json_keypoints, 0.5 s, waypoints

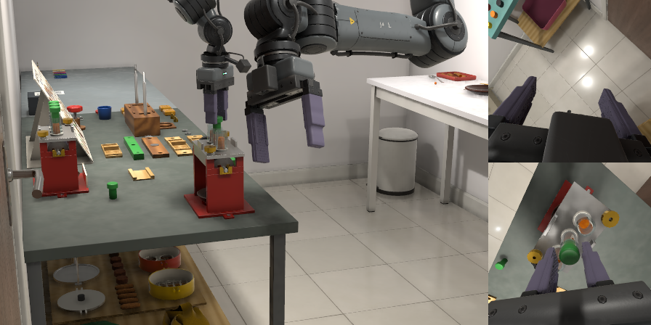R 258 -165 224, 0 0 -100, 88 48 0, 36. L 527 493 329, 18 44 -88, 29 -88 -37, 94. Base. Camera 1136 1326 593, -52 -81 -27, -84 54 0
{"right": {"points": [258.4, -165.6, 344.4, 233.7, -178.6, 224.4, 283.3, -151.7, 224.5]}, "left": {"points": [505.9, 440.5, 434.4, 544.1, 442.7, 307.2, 510.5, 542.9, 349.9]}, "base": [0.0, 0.0, 0.000]}

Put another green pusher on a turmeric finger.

{"right": {"points": [265.8, -173.1, 376.8, 237.0, -185.6, 256.7, 294.7, -159.4, 256.9]}, "base": [0.0, -0.1, 0.000]}
